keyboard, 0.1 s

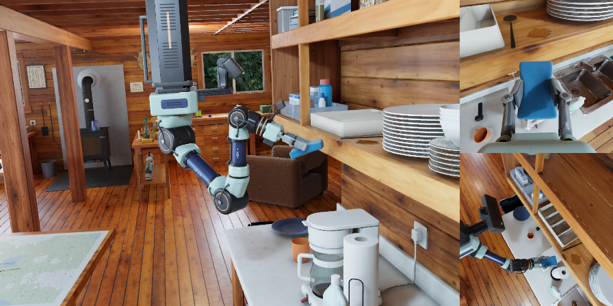R 230 269 1459, 88 41 -22, -25 0 -97, 48. Base. Camera 1751, -1 19 98, 100 5 0

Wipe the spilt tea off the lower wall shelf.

> d11 r15 s13 q2 j1 x1
